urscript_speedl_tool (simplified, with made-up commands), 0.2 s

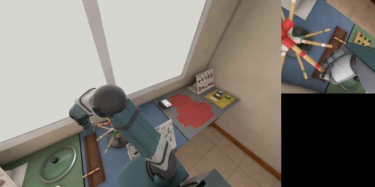R -357 654 358, -21 76 61, 14 64 -75, 7, tips 15 35 125, 24 57 126, 7 57 125. Base. Camera 966, 0 67 74, 100 0 0

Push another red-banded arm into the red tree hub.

speedl(in_tool([0.059, 0.009, 0.005, 0.04, -0.02, -0.04]), a=5)
rq_move(255)
set_thumb([0.000, 0.000, 0.000])
set_index([0.000, 0.000, 0.000])
set_middle([0.000, 0.000, 0.000])
set_base([0.000, 0.000, 0.00])
